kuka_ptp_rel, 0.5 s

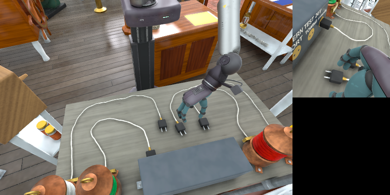R joints -57 87 -60 78 33 45 110, 613 81 948, 29 -2 -96, -4 -100 0, 55, tips 14 12 124, 24 81 125, 6 82 125, -10 40 66, -21 39 60. Torso joints 879. Base. Camera 884 -147 1477, -61 10 -78, 20 98 -4

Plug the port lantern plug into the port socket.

PTP_REL {A1 -6.32, A2 3.38, A3 0.44, A4 -3.11, A5 0.68, A6 4.29, A7 8.43}
GRIP(54.8)
